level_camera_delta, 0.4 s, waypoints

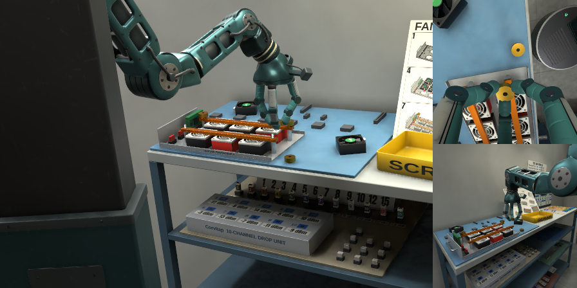R 93 468 1382, 0 100 -1, -96 -1 -29, 19, tips 0 -18 152, 16 9 153, -16 9 152. Base. Camera 1444, -4 35 94, 99 11 0

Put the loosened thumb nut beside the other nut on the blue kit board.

R534503492500587499485t500514494i484488490m515491492
